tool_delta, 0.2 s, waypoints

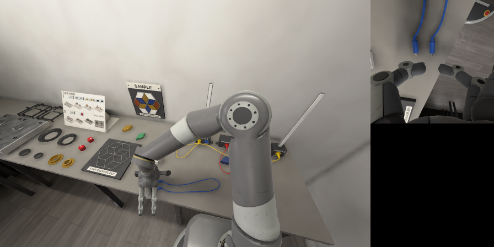R -181 706 279, -7 100 0, 3 0 -100, 24, tips 0 -25 158, 30 125 157, 0 23 160, -30 124 157. Base. Camera 752, 0 66 75, 100 0 0

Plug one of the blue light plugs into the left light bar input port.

R502501522500500498501t500500499i500500501m500500500r500500500 B500500500
